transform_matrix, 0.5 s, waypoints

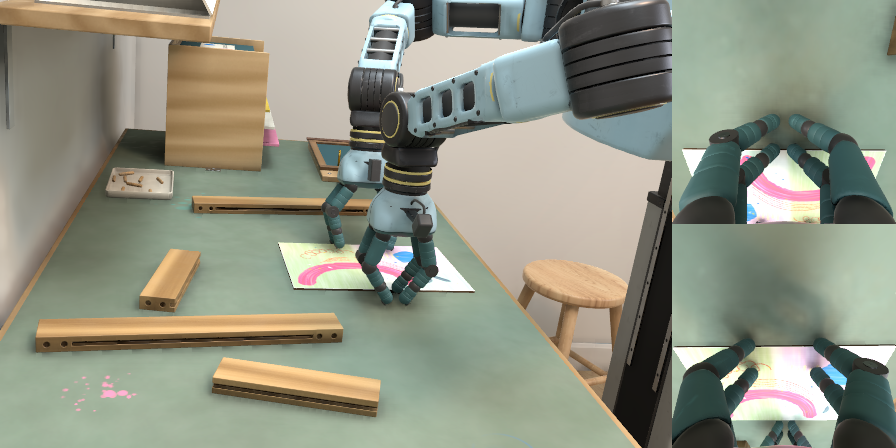R 420 -55 18, -1 17 -99, -100 -6 0, 60, tips 18 -38 131, 19 38 131, -19 38 131, -19 -38 131. L 408 126 15, 0 1 -100, 100 6 0, 8, tips 19 12 131, 19 -12 131, -19 -12 131, -19 11 131. Base. Camera 641 1026 396, -16 -94 -31, -99 13 10
right matrix: 0.057 -0.998 -0.005 0.420 -0.984 -0.057 0.169 -0.055 -0.169 -0.004 -0.986 0.018; gripper: 0.060; thumb: 0.018 -0.038 0.131; index: 0.019 0.038 0.131; middle: -0.019 0.038 0.131; ring: -0.019 -0.038 0.131
left matrix: -0.058 0.998 -0.002 0.408 0.998 0.058 0.007 0.126 0.008 -0.001 -1.000 0.015; gripper: 0.008; thumb: 0.019 0.012 0.131; index: 0.019 -0.012 0.131; middle: -0.019 -0.012 0.131; ring: -0.019 0.011 0.131
base: 0.000 0.000 0.000

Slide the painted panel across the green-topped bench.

right matrix: 0.107 -0.994 -0.018 0.449 -0.979 -0.109 0.173 -0.129 -0.174 -0.001 -0.985 0.017; thumb: 0.018 -0.038 0.130
left matrix: -0.111 0.994 0.005 0.429 0.994 0.111 0.005 0.049 0.004 0.006 -1.000 0.015; middle: -0.019 -0.013 0.132; ring: -0.019 0.012 0.131
